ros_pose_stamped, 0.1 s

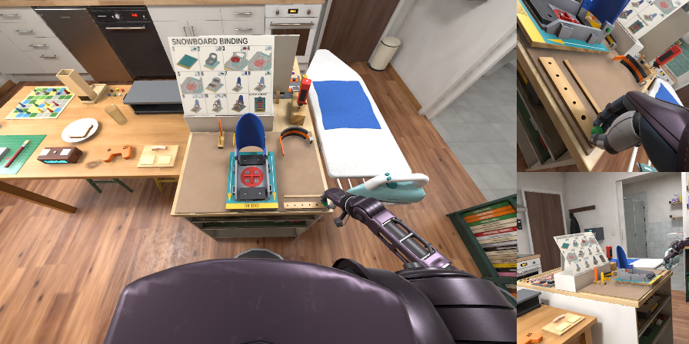R 359 -261 38, 0 0 -100, 92 39 0, 9, tips 13 28 105, 20 49 106, 5 49 106, -8 34 51, -17 33 46. Base. Head 2 60. Camera 116 -1 695, 50 2 -87, 3 -100 0
pose: {position: {x: 0.3593, y: -0.2615, z: 0.0377}, orientation: {x: 0.553, y: 0.833, z: -0.001, w: 0.001}}
gripper: {position: 0.0085}
thumb: {thumb_x: 0.0132, thumb_y: 0.0278, thumb_z: 0.1047}
index: {index_x: 0.0202, index_y: 0.0492, index_z: 0.1057}
middle: {middle_x: 0.0054, middle_y: 0.0486, middle_z: 0.1058}
ring: {ring_x: -0.0081, ring_y: 0.0336, ring_z: 0.0509}
little: {little_x: -0.0174, little_y: 0.0334, little_z: 0.0461}
base: {forward: 0.0000, left: 0.0000, turn_left: 0.000}
head: {pan: 0.033, tilt: 1.048}

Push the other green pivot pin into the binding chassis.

pose: {position: {x: 0.3593, y: -0.2615, z: 0.0424}, orientation: {x: 0.553, y: 0.833, z: -0.002, w: 0.001}}
gripper: {position: 0.0000}
thumb: {thumb_x: 0.0132, thumb_y: 0.0398, thumb_z: 0.1007}
index: {index_x: 0.0191, index_y: 0.0439, index_z: 0.1040}
middle: {middle_x: 0.0044, middle_y: 0.0406, middle_z: 0.1028}
ring: {ring_x: -0.0081, ring_y: 0.0336, ring_z: 0.0494}
little: {little_x: -0.0174, little_y: 0.0334, little_z: 0.0444}
base: {forward: 0.0000, left: 0.0002, turn_left: 0.000}
head: {pan: 0.031, tilt: 1.048}
